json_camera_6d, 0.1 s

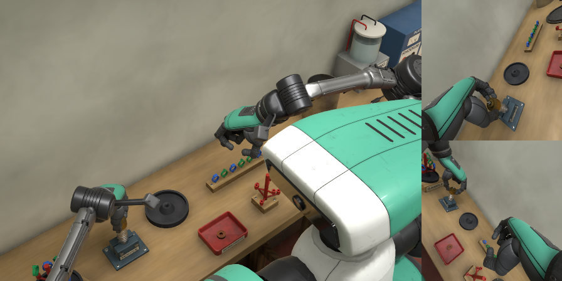R 61 27 1101, 1 71 70, -86 -35 36, 10, tips 18 29 106, 17 65 108, 6 44 75, -10 40 66, -21 39 59. L -203 179 1103, 0 72 70, 6 69 -72, 22, tips 14 -29 124, 24 -66 125, 5 -67 125, -10 -41 57, -21 -41 52. Base. Camera 1020, -1 -72 -70
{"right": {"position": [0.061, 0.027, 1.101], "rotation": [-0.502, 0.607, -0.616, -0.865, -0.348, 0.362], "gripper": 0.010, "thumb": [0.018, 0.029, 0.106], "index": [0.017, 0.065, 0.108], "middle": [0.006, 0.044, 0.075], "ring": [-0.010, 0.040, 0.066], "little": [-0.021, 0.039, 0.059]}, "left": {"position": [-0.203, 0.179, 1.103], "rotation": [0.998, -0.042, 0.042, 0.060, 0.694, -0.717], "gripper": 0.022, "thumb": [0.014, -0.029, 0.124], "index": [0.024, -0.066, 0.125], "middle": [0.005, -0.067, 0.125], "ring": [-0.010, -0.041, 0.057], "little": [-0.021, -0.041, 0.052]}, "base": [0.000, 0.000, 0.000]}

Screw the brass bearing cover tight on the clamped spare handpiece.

{"right": {"position": [0.062, 0.026, 1.101], "rotation": [-0.502, 0.607, -0.616, -0.865, -0.348, 0.362], "gripper": 0.010, "thumb": [0.018, 0.029, 0.106], "index": [0.018, 0.064, 0.108], "middle": [0.006, 0.044, 0.075], "ring": [-0.010, 0.040, 0.067], "little": [-0.021, 0.038, 0.059]}, "left": {"position": [-0.201, 0.180, 1.103], "rotation": [0.945, 0.222, -0.240, -0.327, 0.659, -0.677], "gripper": 0.008, "thumb": [0.018, -0.049, 0.117], "index": [0.022, -0.053, 0.121], "middle": [0.005, -0.055, 0.121], "ring": [-0.010, -0.042, 0.057], "little": [-0.021, -0.041, 0.052]}, "base": [0.000, 0.000, 0.000]}
